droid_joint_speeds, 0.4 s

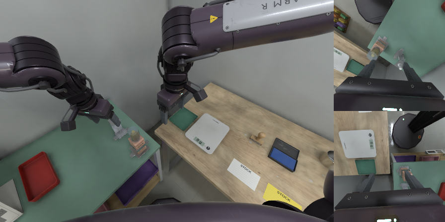R joints 134 19 -117 110 -66 35 133, 425 -51 280, 0 0 -100, -71 71 1, 86. L joints -38 131 45 125 -62 19 144, 432 202 242, 13 -9 -99, 27 96 -6, 80. Torso joints 822. Base. Camera 132 -4 648, 63 -5 -77, -8 -100 0

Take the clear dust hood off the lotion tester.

[0.00, 0.00, 0.00, 0.01, 0.00, -0.01, -0.01, 0.47, -0.13, -0.08, -0.03, 0.46, 0.47, -0.67, -0.39, 0.27, 0.000, 0.000, 0.000, 0.000]
